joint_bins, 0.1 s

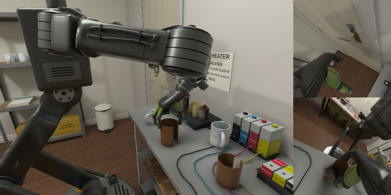R joints 78 42 -99 94 112 -91 -120, 361 -197 88, 0 1 -100, -98 18 0, 71, tips 15 4 124, 24 90 126, 6 90 125, -10 40 66, -22 39 60. L joints 104 42 -115 101 66 -95 126, 513 285 196, 0 1 -100, -41 -91 -1, 93, tips 15 7 124, 24 -101 125, 6 -101 125, -10 -40 66, -21 -39 59. Torso joints 386. Base. Camera 100 -707 394, 30 90 -32, 94 -33 -5

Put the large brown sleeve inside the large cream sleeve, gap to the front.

128 128 128 128 128 128 128 146 128 130 128 128 130 128 128 127 128 128 128 128 129 128 127 128 128 128 128 128 128 128 249 128 128 128 128 128 128 128 128 128 128 128 128 128 128 128 128 128 128 128
